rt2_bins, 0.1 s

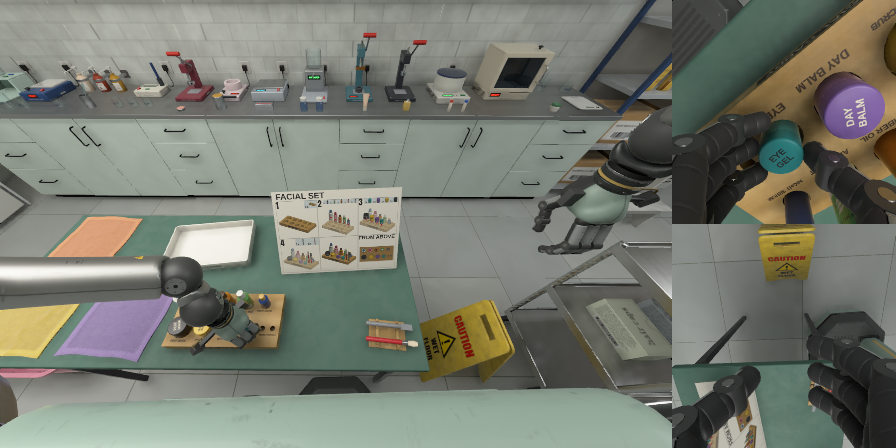R 410 -468 355, 1 0 -100, -100 -1 -1, 36, tips 0 -28 145, 23 26 146, 0 26 146, -23 26 146. L 325 257 58, 10 -3 -99, 70 71 5, 32, tips 0 23 145, 23 -19 146, 0 -27 147, -23 -19 146. Base. Camera 131 -2 743, 64 -2 -77, -2 -100 0

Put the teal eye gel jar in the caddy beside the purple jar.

0 128 128 128 128 128 128 182 128 128 128 128 128 128 128 128 128 128 128 128 128 128 128 128 128 128 180 128 130 128 128 126 128 128 125 128 128 126 128 128 128 128
